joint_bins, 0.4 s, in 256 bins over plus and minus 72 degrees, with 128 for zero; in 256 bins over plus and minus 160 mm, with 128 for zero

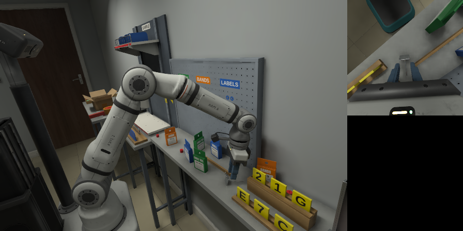R joints 15 29 96 2 65 10, 556 -125 48, -16 8 -98, 44 90 0, 29. Torso joints 330. Base. Camera 170 -624 543, 32 88 -35, 92 -38 -13

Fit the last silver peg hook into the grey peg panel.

128 131 130 127 122 128 32 128 128 128 128
